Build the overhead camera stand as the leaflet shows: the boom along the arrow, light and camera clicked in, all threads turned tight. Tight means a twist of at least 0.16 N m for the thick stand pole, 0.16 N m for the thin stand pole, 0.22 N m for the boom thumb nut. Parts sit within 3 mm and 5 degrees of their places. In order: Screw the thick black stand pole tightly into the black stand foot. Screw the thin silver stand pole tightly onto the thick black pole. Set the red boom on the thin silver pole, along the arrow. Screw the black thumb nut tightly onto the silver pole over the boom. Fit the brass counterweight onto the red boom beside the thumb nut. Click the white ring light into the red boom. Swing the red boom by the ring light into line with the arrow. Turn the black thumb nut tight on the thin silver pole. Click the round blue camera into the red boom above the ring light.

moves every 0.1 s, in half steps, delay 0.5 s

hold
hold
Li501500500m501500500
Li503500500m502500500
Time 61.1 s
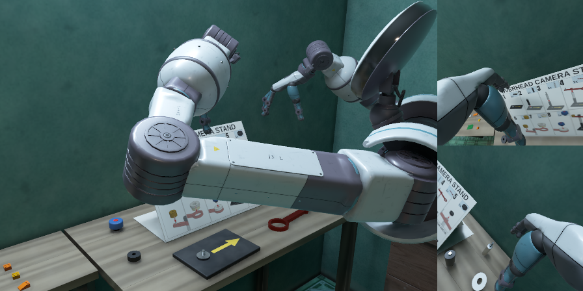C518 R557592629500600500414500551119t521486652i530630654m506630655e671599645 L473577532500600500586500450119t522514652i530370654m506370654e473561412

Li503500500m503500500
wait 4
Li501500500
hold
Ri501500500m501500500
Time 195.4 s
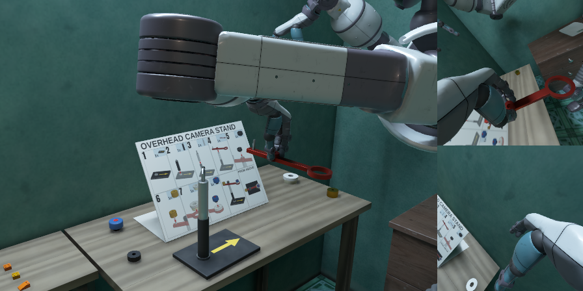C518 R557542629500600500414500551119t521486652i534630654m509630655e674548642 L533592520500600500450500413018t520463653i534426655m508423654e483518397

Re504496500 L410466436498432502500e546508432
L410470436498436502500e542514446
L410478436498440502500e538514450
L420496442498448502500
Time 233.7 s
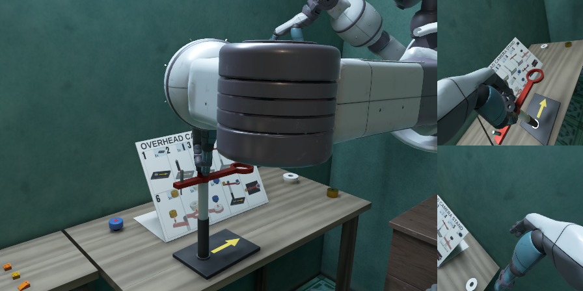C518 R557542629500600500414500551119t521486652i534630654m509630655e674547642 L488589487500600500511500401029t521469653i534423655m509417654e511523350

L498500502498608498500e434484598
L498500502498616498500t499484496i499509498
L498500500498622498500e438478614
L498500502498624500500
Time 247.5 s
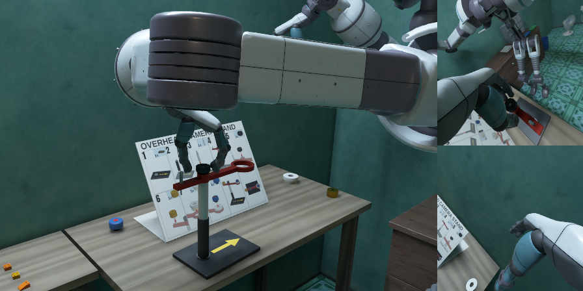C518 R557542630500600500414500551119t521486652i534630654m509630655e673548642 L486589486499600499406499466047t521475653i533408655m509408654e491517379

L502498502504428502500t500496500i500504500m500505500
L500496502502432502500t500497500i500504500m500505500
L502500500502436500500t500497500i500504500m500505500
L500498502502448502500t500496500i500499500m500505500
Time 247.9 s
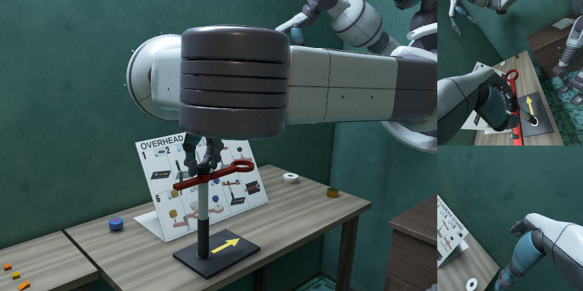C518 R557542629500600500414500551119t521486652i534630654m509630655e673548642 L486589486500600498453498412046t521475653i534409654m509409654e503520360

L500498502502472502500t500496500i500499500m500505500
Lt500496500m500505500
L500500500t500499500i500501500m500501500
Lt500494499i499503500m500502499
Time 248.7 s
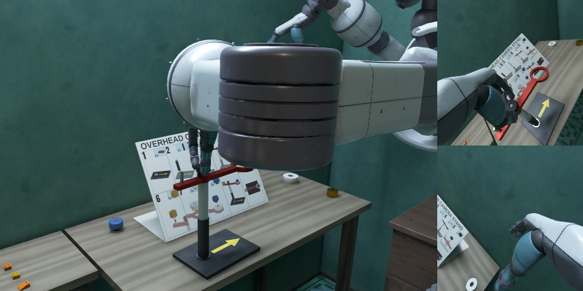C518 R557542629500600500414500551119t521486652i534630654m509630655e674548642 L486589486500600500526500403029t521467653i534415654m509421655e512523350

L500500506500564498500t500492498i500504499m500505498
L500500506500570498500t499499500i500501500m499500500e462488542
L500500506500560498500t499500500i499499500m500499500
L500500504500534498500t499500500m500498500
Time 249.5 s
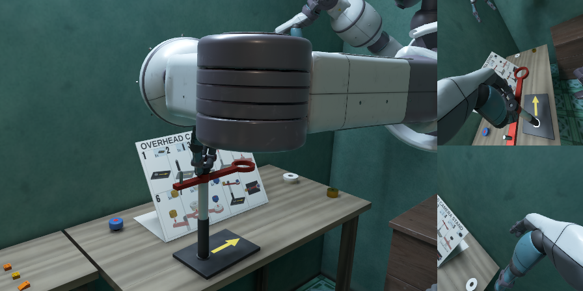C518 R557542629500600500414500551119t521486652i534630654m509630655e673548642 L486589487499600500466500406027t522467653i533417654m509421654e506521356

L504500498500458500500t499501501i501502501m500503501e522500472
L506498498500452500500t500500501i501503501m500504501
L506498498500452502500t500499500m500505500
L506502496500452502500i500504500m500504500
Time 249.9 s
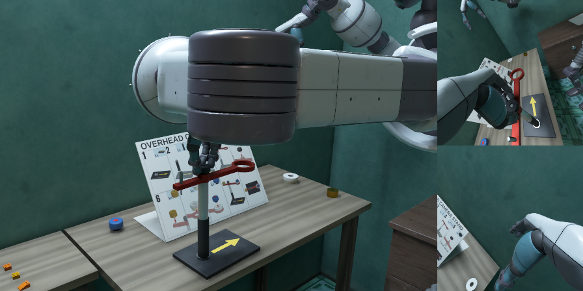C518 R557542629500600500414500551119t521486652i534630654m509630655e673548642 L486589487500600500458500409031t522469653i533415654m509419654e504521359

L504500498500452500500i500506500m500506500
L502498500500450500500i500506500m500501500
L500500500502460500500i500506500
L500500498502478502500i500506500
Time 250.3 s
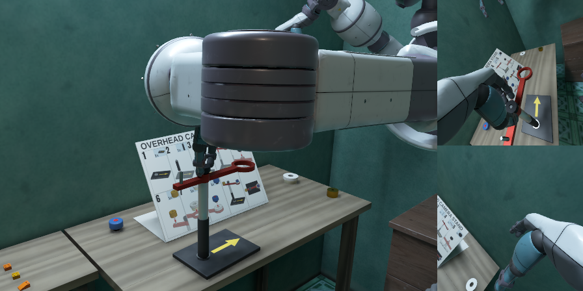C518 R557542629500600500414500551119t521486652i534630654m509630655e674547642 L487589487500600500486500401036t521472653i534414655m509418655e507521355

Li500506500m500501499
Li500506500
Lt500496500i499502499m500504498
Lt501491499i499504498m500507498
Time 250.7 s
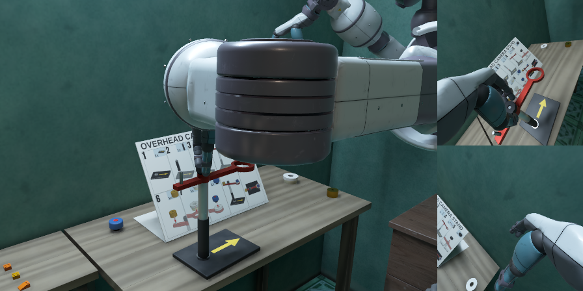C518 R557542630500600500414500551119t521486652i534630654m509630655e674548642 L488589487500600500520500402033t521472653i534420655m509419656e511522350

Lt501486497i498507497m499509497
Ri500497501m500499500 Lt501485497i499508497m499510497
R494502482t500504501i500493501m500496500 L500500496498516500500
R486506462500498500500t500507501i500490501m500493500 L502500496498540500500t501487497
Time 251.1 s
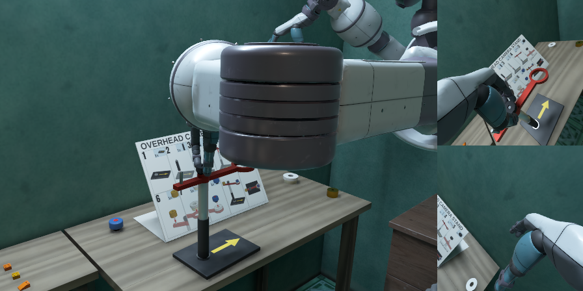C518 R557542630500600500414500551119t521486652i534630654m509630655e674548642 L488589487500600501526501403031t521472653i534425656m509418655e512523349

R474512434500496500500t500510501i500490500m500490500 L500500496500556498500
R468516414500496500500t500510500i500490500m500489500 L500500494500562498500t500488497m500510496
R464520400500494500500t500510500i500496500m500489500 L500500496500546498500
R462520398t500505500i500496500m500495500e420510508 L500500496500524498500e490486512
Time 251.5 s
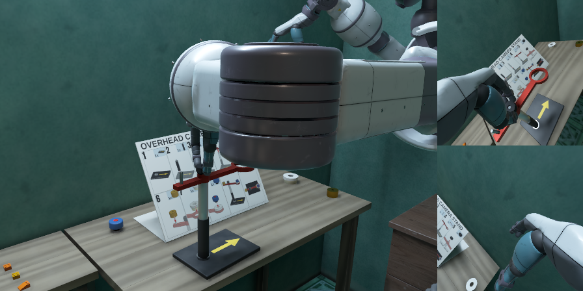C518 R557542629500600500414500551119t521486652i534628654m509630654e674548642 L488589487500600501525501403025t522468653i534425654m509420655e512523349

R462520398500494500500t500505500i500496500m500495500e418498506 L502500496
R464518398500494500500t500507501i500498500m500498500e422484504
R464518398500492500500t500501500i500501500m500499500e422484500
R464520398500492500500t500501500i500499500m500499500e422476498 L500500498500500500500
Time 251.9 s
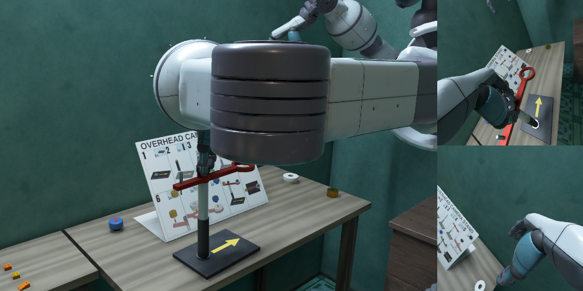C518 R552545615500600500413500549096t522499653i534614655m509617654e665551643 L488589486499600500488500401024t523467653i534425654m509420655e510523352

R464524398498492500500t500510500i500494500m500494500e420474496
R464524400498494500500t499500500i500499500m500499500e420468494
R464524400500494500500t500498500i500501500e414470490
R464524400500492500500e410470484
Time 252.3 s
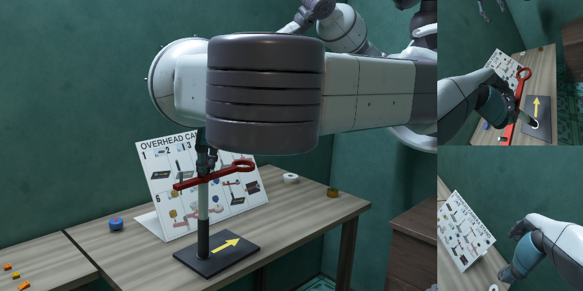C518 R544549595500600500411500546085t522506654i534611655m509612654e648551644 L488589486500600500482500402024t522467653i534426654m509420655e509521353

R464526400500492500500e408472480
R464526402498494500500e410464476
R464526402498494500500e406476470
R464528402498492500500e408472466
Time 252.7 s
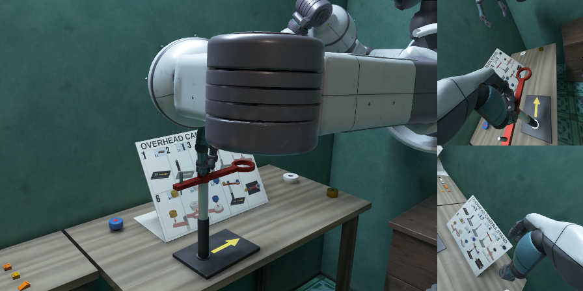C518 R536554574500600500409500541079t521509654i534609655m509609655e631546643 L488589486500600500483500402024t522467653i534426654m509420655e508521353

R464530402500492502500e406470458
R464532402500494502500 Lt499488497i498507498
R466534402500494502500
R466538404498494500500e412488446
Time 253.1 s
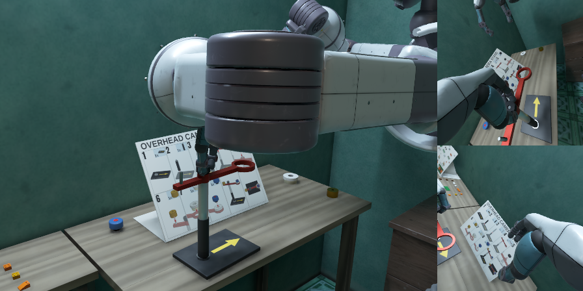C518 R529559554501600500407500537083t521506654i534610655m509610654e612539639 L488589486500600500483500402024t522467653i534426654m509420655e508521353

R466542408498494500500e420476444
R466548410500494500500e422492442
R474554426
R482554450498496502500
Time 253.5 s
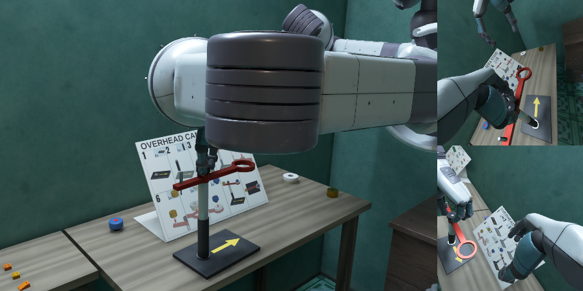C518 R521566534500600500405500532084t521506654i534610655m509611654e592534631 L488589486500600500483500402024t522467653i534426654m509420655e508521353

R492546476498498502500
R498536492
R500524498
R500516500
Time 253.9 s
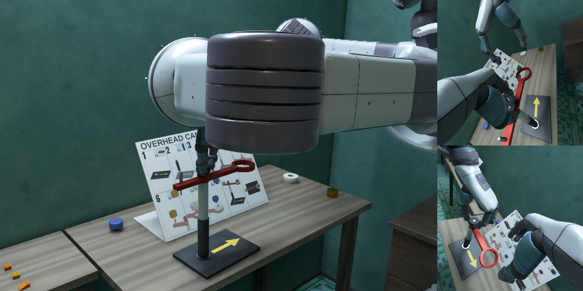C518 R514575515501600501404501528084t522506654i534610655m509611654e574532619 L488589486500600500483500401025t522467653i534426654m509420655e508521353

R500510500
hold
hold
hold
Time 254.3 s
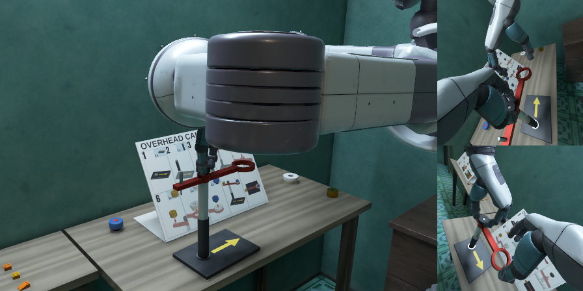C518 R513584510500600500404500528084t522506654i534610655m509611654e568538614 L488589486500600500483500402025t522467653i534426654m509420655e509521353

R506514498
R512530498
R510546498
R504550500 Lt498488497
R500542500
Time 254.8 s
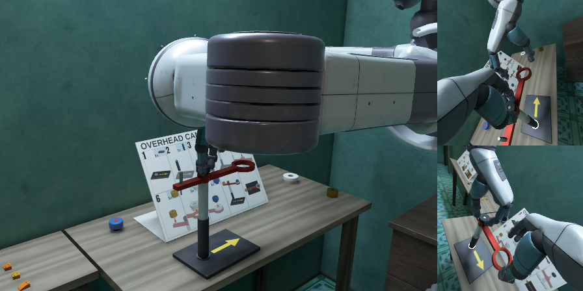C518 R513586510500600500404500528084t522506654i534610655m509611654e569539614 L488589486500600500483500401025t522467653i534426654m509420655e509521353

R500526500
R500512500
hold
hold
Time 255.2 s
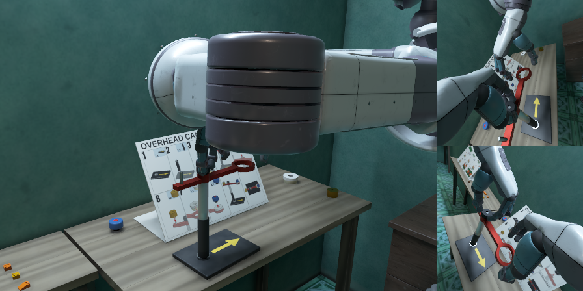C518 R514592510500600500404500527084t522506654i534610655m509611654e569543614 L488589486500600500483500401025t522467653i534426654m509420655e509521353

Ri500499500m500498500
Rt500504500i500496500m500495500
hold
Ri500496500m500495500
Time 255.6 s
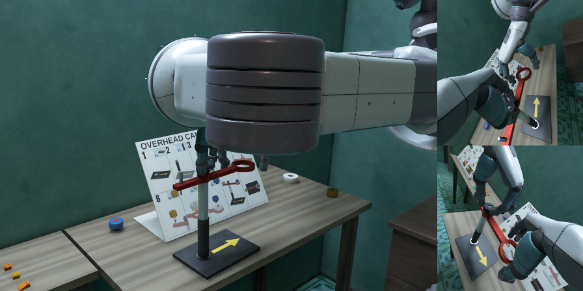C518 R514597510500600500404500528084t522506654i534610655m509611654e570546614 L488589486500600501483500401025t521467653i534426654m509420655e509521353

R500500498t500503500i500496500m500495500
Rt500503500i500496500m500495500
Rt500503500i500496500m500495500
Rt500503500i500495500m500495500
Rt500504500i500495500m500495500
Ri500495500m500495500
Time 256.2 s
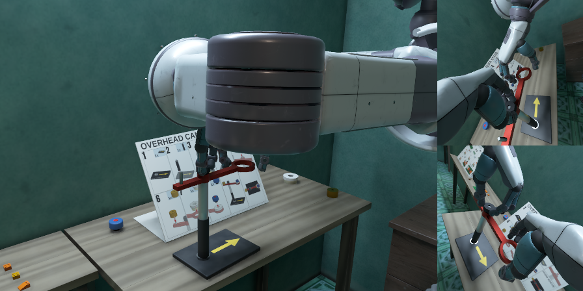C518 R514597510500600500404500528076t522510654i534606655m509605654e570546614 L488589486500600501483500401025t521467653i534426654m509420655e509521353

Rt500504500i500495500m500495500
Rt500504500i500495500m500495500
Rt500499500i500494500m501500500
Rt500502500i500499500m500499500
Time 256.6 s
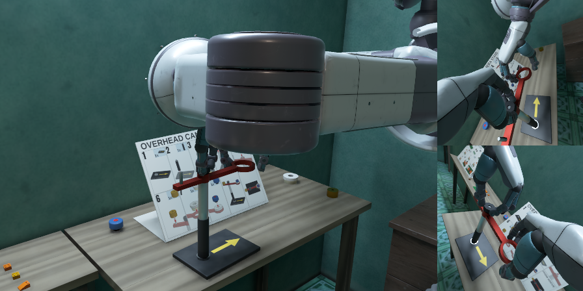C518 R514597510500600500404500528067t522513654i533601655m509599655e570546614 L488589486500600501483500401025t521467653i534426654m509420655e509521353

Rt500507499i500498499m500497499
Rt500512499i500497499m500495499
Ri499496499
R498498502500496500500t500512499i499493500m500494499
